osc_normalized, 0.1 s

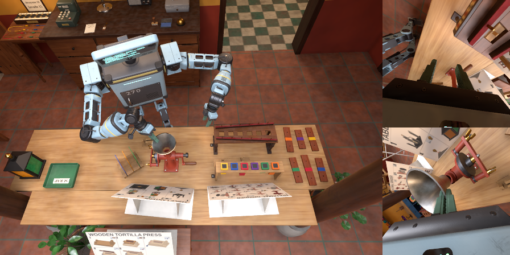R 490 9 318, 41 37 -83, -62 -56 -56, 3. L 408 345 219, 7 -31 -95, 100 1 7, 46. Base. Camera 1141 76 1454, -50 11 -86, 30 95 -5

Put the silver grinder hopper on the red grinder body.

[0.002, -0.001, -0.008, 0.000, 0.000, 0.000, 1.00, 0.000, 0.000, 0.000, 0.000, 0.000, 0.000, 0.16, 0.000, 0.000, 0.000]
